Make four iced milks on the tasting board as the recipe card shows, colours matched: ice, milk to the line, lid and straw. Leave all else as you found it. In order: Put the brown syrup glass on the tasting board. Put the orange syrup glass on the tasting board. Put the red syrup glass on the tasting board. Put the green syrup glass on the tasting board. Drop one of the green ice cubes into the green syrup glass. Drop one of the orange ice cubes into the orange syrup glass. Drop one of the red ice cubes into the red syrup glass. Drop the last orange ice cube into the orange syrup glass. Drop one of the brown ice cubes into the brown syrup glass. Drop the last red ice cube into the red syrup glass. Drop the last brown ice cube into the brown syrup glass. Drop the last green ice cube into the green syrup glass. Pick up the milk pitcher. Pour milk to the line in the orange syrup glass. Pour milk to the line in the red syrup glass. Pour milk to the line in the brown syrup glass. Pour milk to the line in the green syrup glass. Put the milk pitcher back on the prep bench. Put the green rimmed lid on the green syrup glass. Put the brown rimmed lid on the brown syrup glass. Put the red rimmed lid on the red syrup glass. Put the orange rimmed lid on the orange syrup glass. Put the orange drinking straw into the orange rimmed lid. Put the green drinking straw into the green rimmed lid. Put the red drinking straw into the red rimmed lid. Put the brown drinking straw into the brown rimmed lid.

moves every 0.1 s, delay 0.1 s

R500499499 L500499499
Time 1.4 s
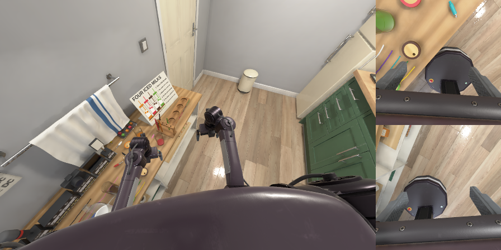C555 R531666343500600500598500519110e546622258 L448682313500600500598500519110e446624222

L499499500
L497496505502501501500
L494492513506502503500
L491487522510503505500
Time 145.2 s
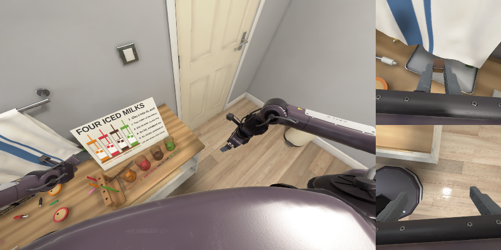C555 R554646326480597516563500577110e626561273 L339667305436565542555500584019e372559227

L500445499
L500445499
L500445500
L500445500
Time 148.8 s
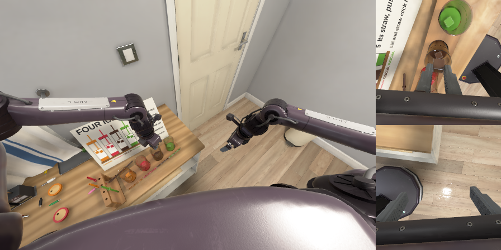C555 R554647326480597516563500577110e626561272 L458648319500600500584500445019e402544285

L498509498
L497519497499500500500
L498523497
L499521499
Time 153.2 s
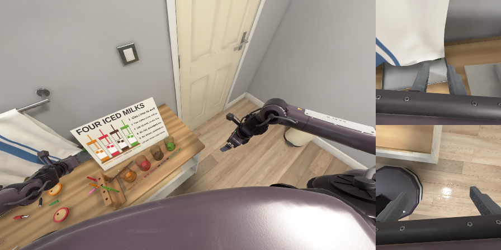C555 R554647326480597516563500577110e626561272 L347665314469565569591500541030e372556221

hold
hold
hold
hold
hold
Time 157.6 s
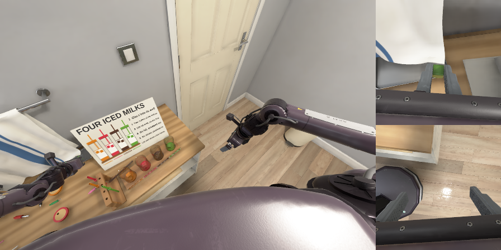C555 R554647326480597516563500577110e626561273 L352667312471566569592501538019e372558224

L535458491494506500500
L535459491494505500500
L535459491494505500500
L535459491493506499500
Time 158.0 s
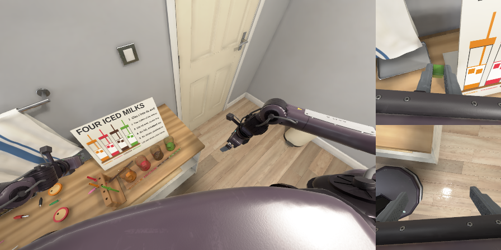C555 R554647326480597516563500577110e626561273 L367650308476572565595504531019e374550207

L534459491493505499500
L535460492494505500500
L538463493493506500500
L542467495491507500500
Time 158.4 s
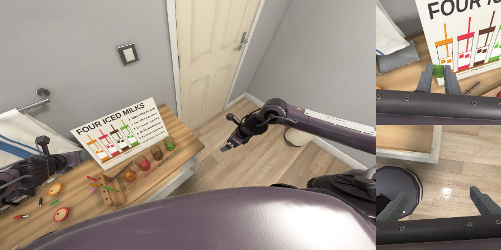C555 R554647327480597516563500577110e626561273 L382632304481578559597506522019e377546196

L547476499490507500500
L551486503490508499500
L553494506489508500500
L554499507488508500500
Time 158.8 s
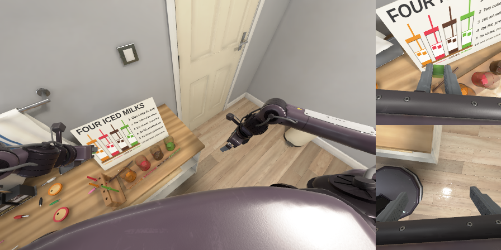C555 R554647327480597516563500577110e626561273 L403623305488586550599508509019e374548204

L554500509489509500500
L555500509489509500500e505503581
L555501508489509500500e514496580
L554502508489509500500e523487576
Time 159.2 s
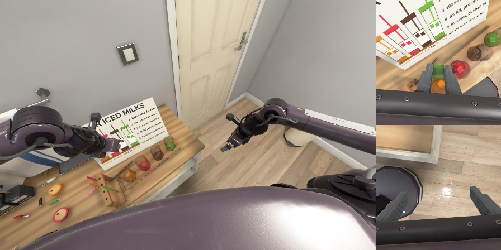C555 R554646326480597516563500577110e626561273 L427623308494593536599509494019e372551236

L552507511489508499500e530480569
L549512515489508500500e538478565
L544519519490508500500e541482556
L540524522491508500500e541493547
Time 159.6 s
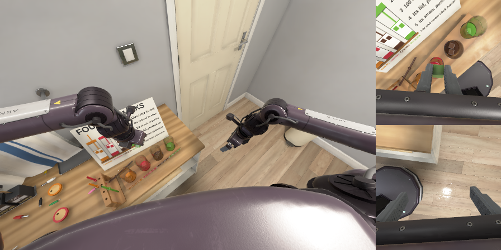C555 R554646326480597516563500577110e626561272 L449627315497598520598507480019e385544267

L536527524492507499500e541507540
L534529524493506499500
L532529524493506499500
L530527522493506499500
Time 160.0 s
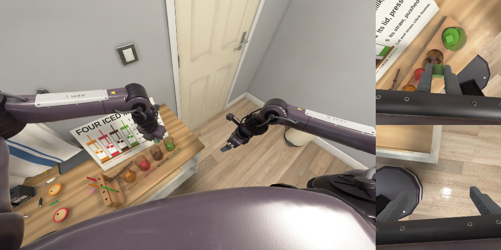C555 R554647326480597516563500577110e626561272 L465640326499600507595503470019e403545285

L524521517495505499500
L516514511497504500500
L507506505
hold
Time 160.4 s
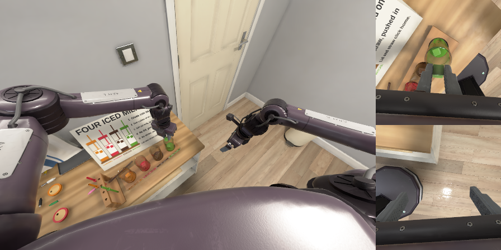C555 R554647326480597516563500577110e625561272 L474648333500600500593500463019e417551293

L499499499
hold
hold
hold
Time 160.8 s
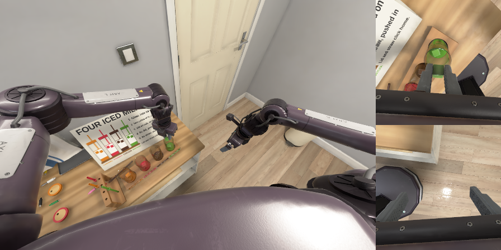C555 R554647326480597516563500577110e626561272 L474649333500600500593500464019e419551294

L499499499
L498499498
hold
hold
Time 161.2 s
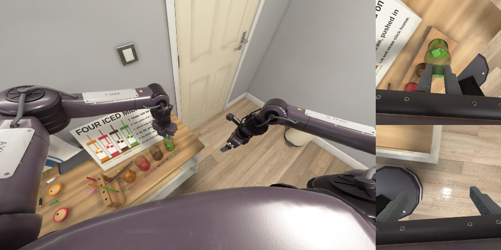C555 R554647326480597516563500577110e626561272 L474649333500600500593500464019e418551294

hold
L499509499
L499518499
L499522499
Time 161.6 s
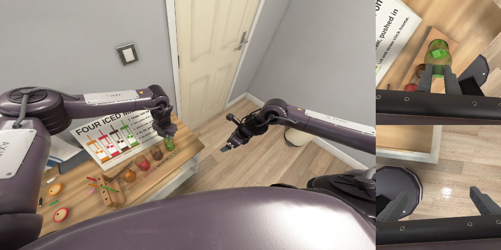C555 R554647326480597516563500577110e626561272 L474651333500600500593501464019e418552294

L499521499e507509502
L499519498
L499516499500500500504
L500509499
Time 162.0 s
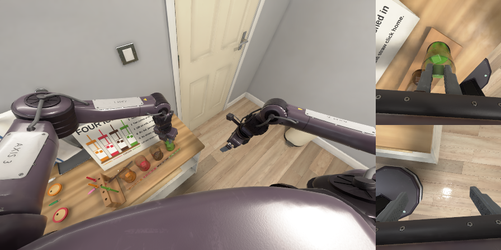C555 R554646326480597516563500577110e626561272 L474660333500600500593500464019e421556294

hold
hold
hold
hold
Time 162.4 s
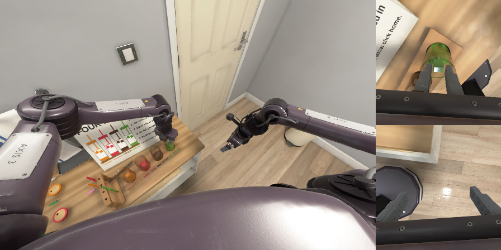C555 R554646326480597516563500577110e626561272 L474662333500600500593500463023e421558294

hold
hold
hold
hold
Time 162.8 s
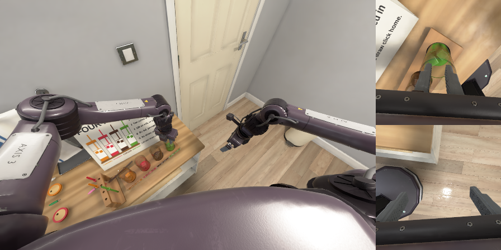C555 R554646326480597516563500577110e626561272 L474662333500600500593500463023e421558294

R499491498 L499491498
R499483499 L499483498
R500481499 L499476499
R500485498 L499473499
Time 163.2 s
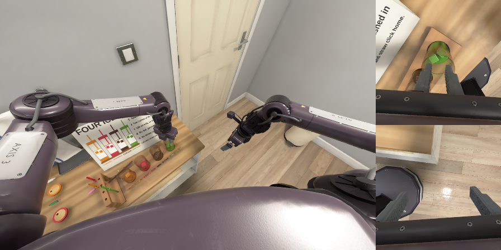C555 R554642326480597517563500577110e626560272 L474657333500600500593500463023e420556294

R500491499 L499477499
L500483499
R499499499 L500491498
hold
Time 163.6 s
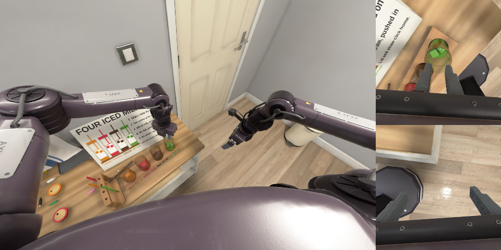C555 R554639326480597516563500577110e626558272 L474648333500600500593500463023e418551294

hold
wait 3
R498499499
hold
hold
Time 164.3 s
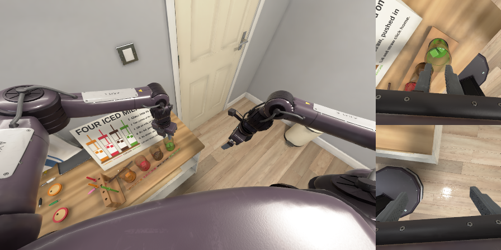C555 R554639326480597516563500577110e626559272 L474648333500600500593500463023e418551294

hold
R500498499 L499498499e502496500
R500493499e499494502 L499493499e502491501
R499486498e499487502 L499486499e502486501
R499479498e499482502 L499480498e501482500
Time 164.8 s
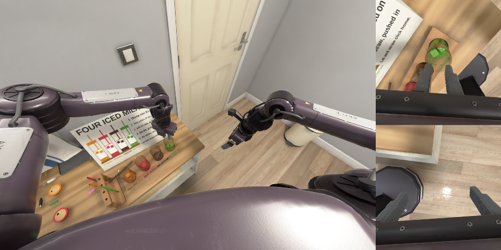C555 R554639326480597516563500577110e626558272 L474648333500600500593500463023e418550294

R499475498e499481502 L499475498e500479500
R499476499e499483502 L499477498e501480500
R499478499e499483502 L500478499e501481500
R500483499e499484502 L500482499e502483501
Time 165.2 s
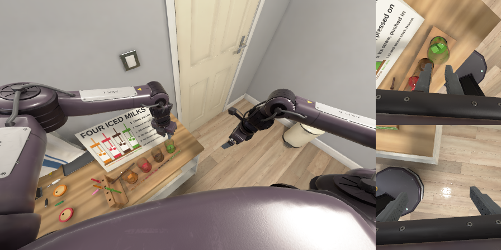C555 R554637326480597517563500577110e626558272 L474646333500600500593500464023e418549294

R500484499e499485502 L500484499e502484501
R499483499e499486502 L499484499e501485500
R499482499e498486502 L499482499e501485501
R499480498e499483502 L499480498e501481500
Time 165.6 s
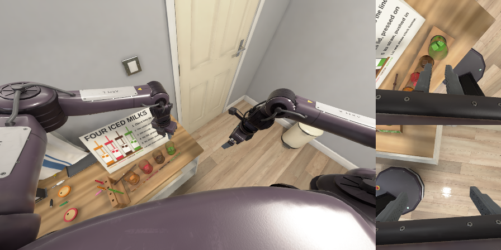C555 R554637326480597516563500577110e626558272 L474646333500600500593500463023e418549294

R499482498e499484502 L499483498e501482501
R499483499e499486502 L499484499e501484501
R499484499e499486502 L499483499e501485501
R500482499e499484502 L499482499e502484501
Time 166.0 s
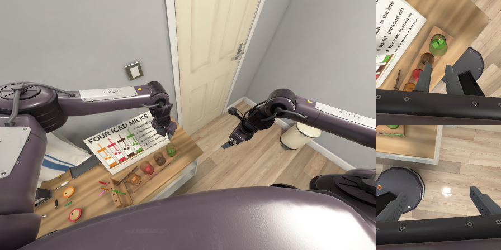C555 R554637326480597516563500577110e626558272 L474646333500600500593500464023e418549294

R500483499e499485502 L499484499e502485500
R499485498e498487502 L500485498e502486501
R499489498e498487502 L499489498e502486501
L499495499
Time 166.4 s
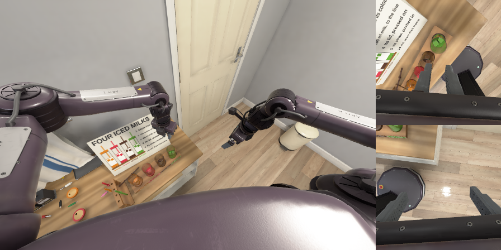C555 R554637326480597516563500577110e626558272 L474647333500600500593500463023e418550294

hold
R499499499
hold
hold
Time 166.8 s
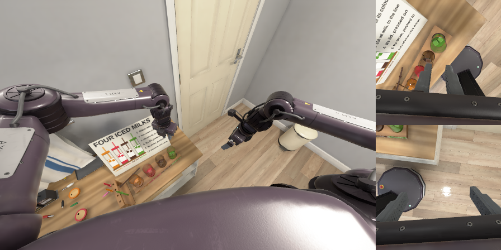C555 R554639326480597516563500577110e626559272 L474648333500600500593500463023e418550294

B500500501
B499505509
B497513523
B495522539
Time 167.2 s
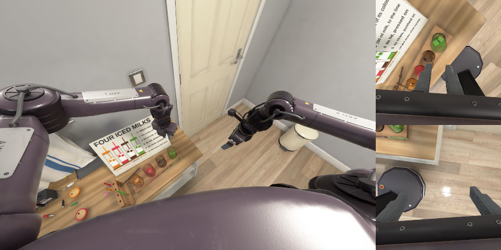C555 R553639326480597516563500577110e625559271 L473648333499600500593501463023e417550293

B493529552
B491534561
B489537567
B489539569
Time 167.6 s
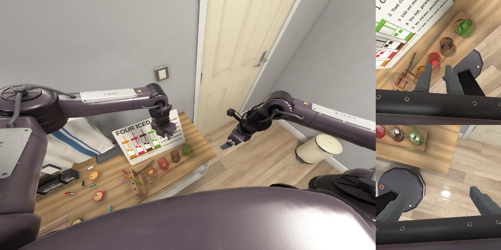C555 R552639325480597516563500577110e625559271 L473648333500600500593500464023e417550292

B489538568
B490535563
B491530555
B493524544
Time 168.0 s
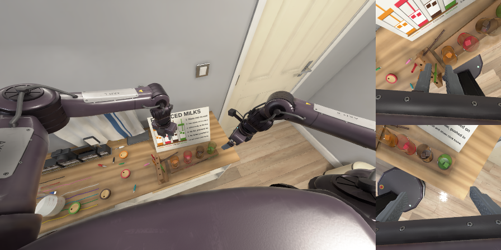C555 R554639326480597516563500577110e627558271 L474648333500600500593500463023e419550294

B496516530
B499508515
B500505509
B502510517
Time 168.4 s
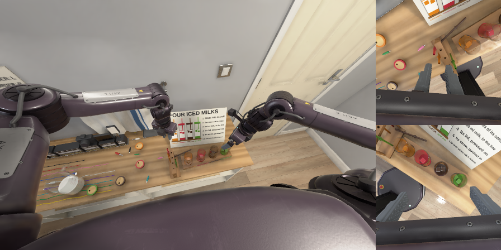C555 R555639326481597516563499577110e628559272 L475648334500600500593500463023e421550295

B504519532
B506527547
B506534559
B507539567
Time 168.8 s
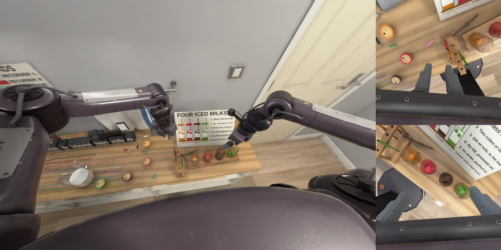C555 R552640326480597516563500577110e622559272 L472648333499600500593501463023e414550293

B507541569
B507540568
B506536563
B505531554
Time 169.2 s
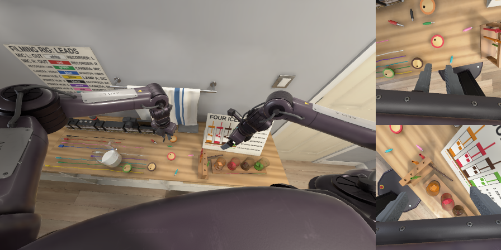C555 R554639325481597516563500577110e628558271 L474648333500600500593500464023e420550293

B504524542
B503516528
B502507512
hold
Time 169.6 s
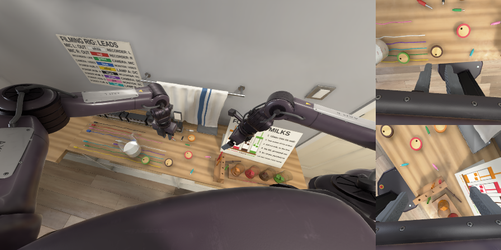C555 R555639326481597516563500577110e628558271 L475648333500600500593500463023e420550294

hold
hold
hold
hold
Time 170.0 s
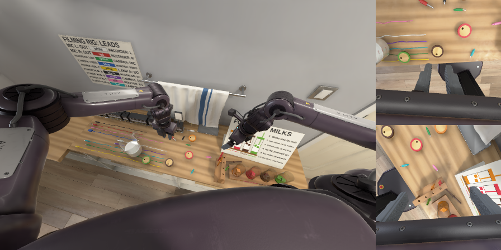C555 R554639326480597516563500577110e625558271 L474648333499600500593501463023e417550294

hold
hold
hold
hold
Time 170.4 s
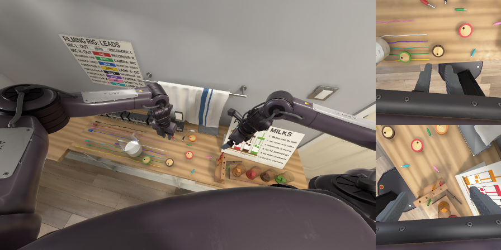C555 R554639326480597516563500577110e627559272 L474648333500600500593500464023e419550294

R500499498 L496500498501504501504
L489502497501509503503
L482503496501514505500
R498499499 L479503495502519506506
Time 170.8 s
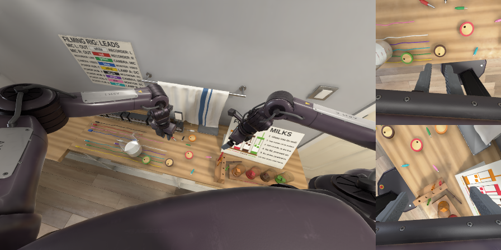C555 R553639326480597516563500577110e626559272 L472649333497600501590503458023e417550294

L474505494503524508500
L471506494503528509506
L469506494503530510500e494490497
L468506494503531510503e493487496
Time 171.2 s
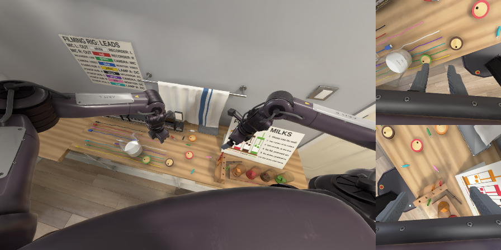C555 R554639326480597516563500577110e626559272 L461651331487599507569514429032e415547292

L468506494503531510500
L469506494504531510503e483498491
L469506494504531510500e476506487
L469507494503531510503e473511485
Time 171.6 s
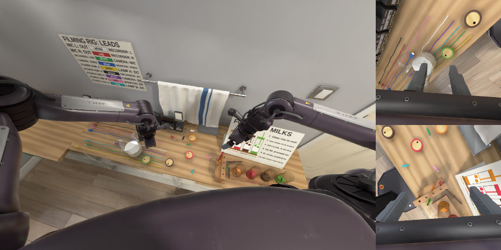C555 R554639326480597516563500577110e626559272 L448654329478595520526526407038e409543289

L469507494503531511500e469514479
L470506494504531510503e462517470
L470506495504532510500e460516463
L470506494503532511504e463513459
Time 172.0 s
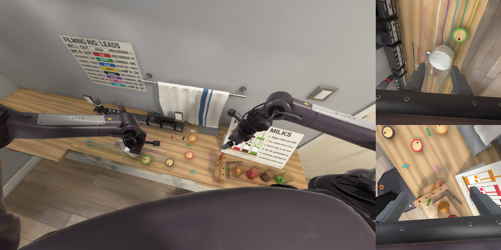C555 R554640326480597516563500577110e626559272 L435658327477591536477530408044e395549279

L471505494503531511500e469503461
L472506494504531510503e475493464
L473506494504532510500e478493463
L474506495503532510503e479501459
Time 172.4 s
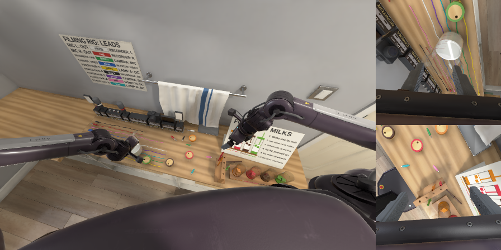C555 R554639326480597516563500577110e627559272 L422660325483585549433526431051e382550262

L474506494503531509500e482508455
L473506493504532510503e486511454
L473506493504532510500e490511458
L473507493504532510500e494509465
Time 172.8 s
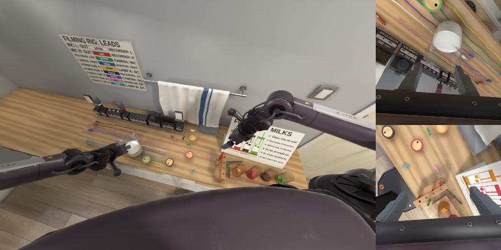C555 R554639326480597516563500577110e627559272 L411663322496581558406516471057e374552242

L476510493503530510500e497508477
L479514494503526509500e499507488
L486525497502517505500e502514504
L494536498501508502505e505522515
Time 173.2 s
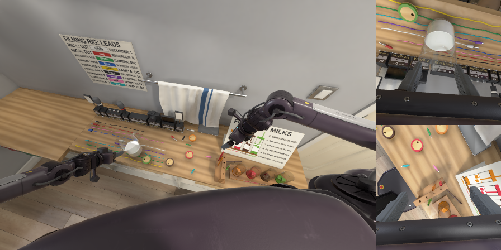C555 R554639326480597516563500577110e627559273 L400668320511579560401502515057e372556231

L500534498e506523515
L501524498e505517511
L501512499
L501503499500500500505
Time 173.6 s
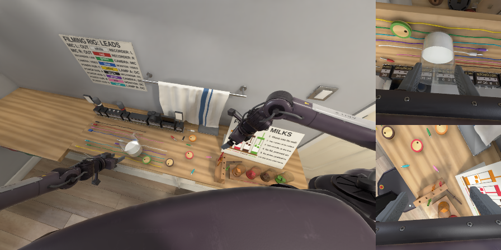C555 R554639326480597516563500577110e627559272 L398682319514579560402500522057e374564236

L500499499500500500497
hold
L500499499
hold
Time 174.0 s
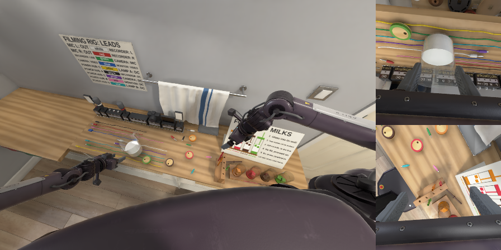C555 R554639326480597516563500577110e627559272 L398683319514579560402500522059e374565237

hold
L504496499500496501500
L508492500500491501500
L512488501500487500500
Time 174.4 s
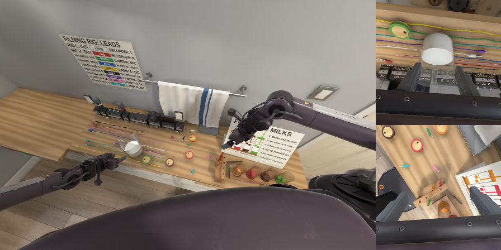C555 R554639326480597516563500577110e627559272 L399682319511579560402500518059e374565237

L516487500500483500500
L519492501501479500500
L521499501501477500500
L519507501500479500500
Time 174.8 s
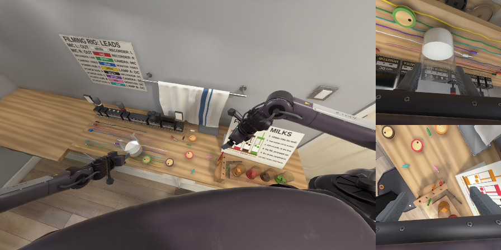C555 R554639326480597516563500577110e627559273 L406678320494579562401500490059e374566237

L516512500500483500500
L511511500500488500500
L507507498500492500500
L503502498
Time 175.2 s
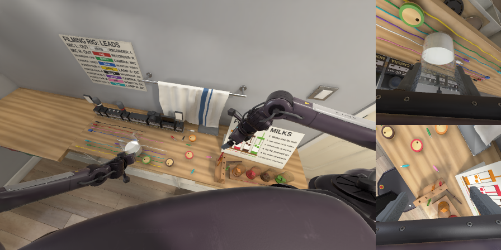C555 R554639326480597516563500577110e626559272 L412682321480579558406500467059e378573244

L501501498500499500500
hold
hold
L503500503500496500500
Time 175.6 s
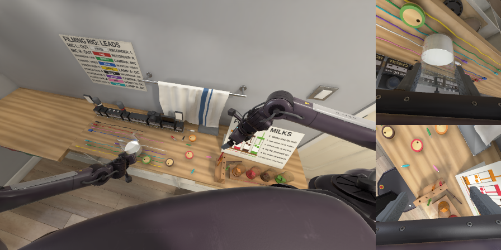C555 R554639326480597516563500577110e627559272 L413683321478579558406500465059e379574246

L506502506500491500500
L508504508500486500500
L509505509500483501500
L511504510500482500500
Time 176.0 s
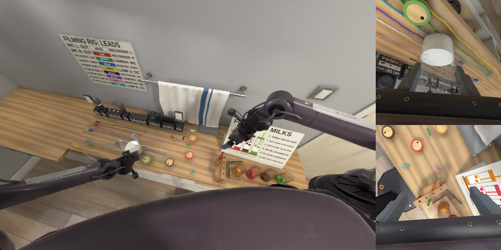C555 R554639326480597516563500577110e627559272 L415685324469579554413500450059e382578249

L511505511500482500500
L511505511500481500500
L511505510500481500500
L507508509500484500500
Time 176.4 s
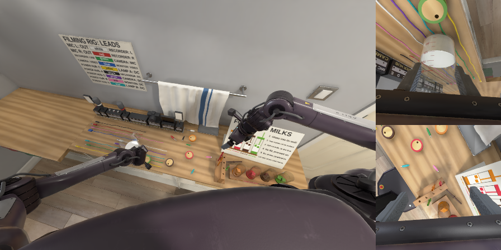C555 R554639326480597516563500577110e626559272 L420687329456579543431500428059e391590254

L503513509500488500500
L496518508500493500500
L490521508
L489519507
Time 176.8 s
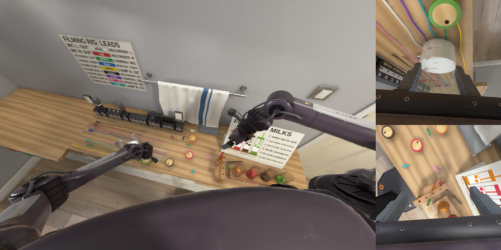C555 R554639326480597516563500577110e626559272 L420694333449579535443499418059e400599257

L491514506
L491512504
L492511504
L495506502
